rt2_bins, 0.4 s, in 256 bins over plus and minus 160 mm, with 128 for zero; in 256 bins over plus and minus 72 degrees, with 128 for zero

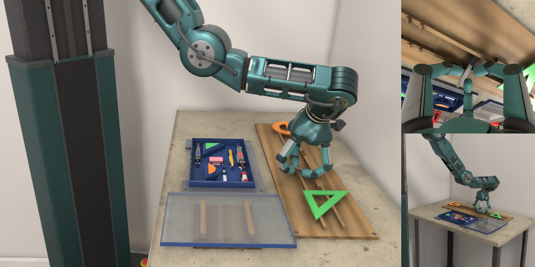R 421 253 9, -12 -10 -99, 64 -77 0, 22, tips 0 -20 137, 17 10 136, -16 9 137. Base. Camera 722 -433 427, -60 69 -41, 75 66 2

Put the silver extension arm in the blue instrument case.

0 128 128 128 128 128 128 238 128 133 129 124 125 128 133 125 128 128 128 128
